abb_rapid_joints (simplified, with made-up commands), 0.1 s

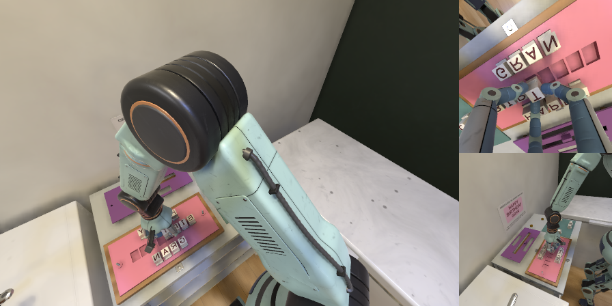R joints -28 29 118 -8 27 5, 370 204 883, 1 -1 -100, 86 50 0, 24, tips 0 -22 146, 16 9 145, -17 9 146. Torso joints 292. Base. Camera 37 165 1544, 56 -39 -73, -57 -82 0
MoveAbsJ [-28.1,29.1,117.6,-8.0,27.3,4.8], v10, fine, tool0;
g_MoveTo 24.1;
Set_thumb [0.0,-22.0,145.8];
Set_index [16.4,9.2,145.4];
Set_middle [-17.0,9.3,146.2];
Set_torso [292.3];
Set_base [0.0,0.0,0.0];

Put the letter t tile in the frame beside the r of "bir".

MoveAbsJ [-27.6,30.4,117.2,-8.0,27.0,4.9], v60, fine, tool0;
g_MoveTo 9.1;
Set_thumb [0.0,-16.1,143.6];
Set_index [12.6,7.1,144.0];
Set_middle [-11.5,3.7,143.0];
